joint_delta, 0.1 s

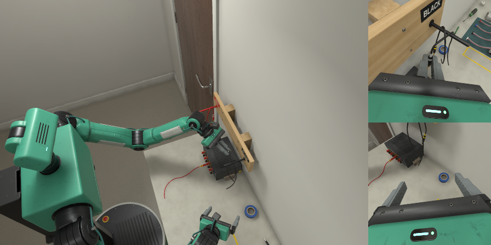R joints 12 50 -4 118 -111 62 -23, 589 -313 264, 63 51 -58, 70 -70 14, 110. L joints 43 -2 -24 84 -138 75 -32, 732 -63 281, 43 -69 -58, -88 -47 -10, 9. Torso joints 748. Base. Camera 415 -620 1409, 14 57 -81, 93 -36 -10

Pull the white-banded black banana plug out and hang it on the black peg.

R501500500500499501501500 L466500499482500463473491 B500500500
